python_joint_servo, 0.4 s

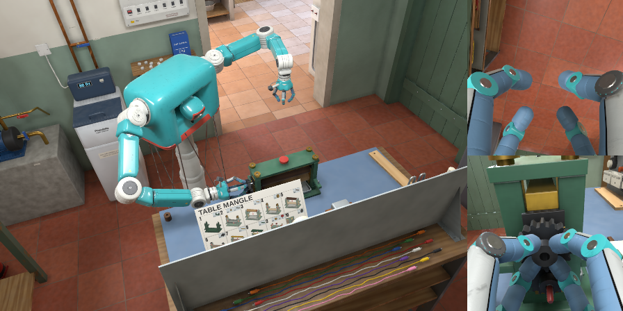R joints 38 55 -71 98 62 23 136, 501 -139 146, 60 80 -2, 51 -40 -76, 15, tips 0 -14 122, 14 0 122, 0 14 122, -14 0 121. L joints 68 85 -61 115 -82 89 -108, 398 373 263, 0 0 -100, -90 -44 0, 35, tips 0 24 123, 24 0 123, 0 -25 123, -24 0 123. Torso joints 564. Base. Camera 1164 -958 1292, -48 56 -67, 80 59 -8
right.servo_j([0.657, 0.958, -1.240, 1.715, 1.081, 0.403, 2.374])
right.gripper.move(0.015)
right.move_thumb(0.000, -0.014, 0.122)
right.move_index(0.014, 0.000, 0.122)
right.move_middle(0.000, 0.014, 0.122)
right.move_ring(-0.014, 0.000, 0.121)
left.servo_j([1.184, 1.486, -1.059, 2.006, -1.429, 1.555, -1.888])
left.gripper.move(0.035)
left.move_thumb(0.000, 0.024, 0.123)
left.move_index(0.024, 0.000, 0.123)
left.move_middle(0.000, -0.025, 0.123)
left.move_ring(-0.024, 0.000, 0.123)
torso.move(0.564)
base.move(0.000, 0.000, 0.000)

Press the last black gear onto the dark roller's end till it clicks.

right.servo_j([0.676, 0.906, -1.233, 1.674, 1.088, 0.382, 2.367])
right.gripper.move(0.000)
right.move_thumb(0.000, -0.001, 0.114)
right.move_index(-0.007, 0.000, 0.109)
right.move_middle(0.000, -0.007, 0.109)
right.move_ring(0.006, 0.000, 0.110)
left.servo_j([1.183, 1.486, -1.059, 2.004, -1.429, 1.555, -1.891])
left.gripper.move(0.036)
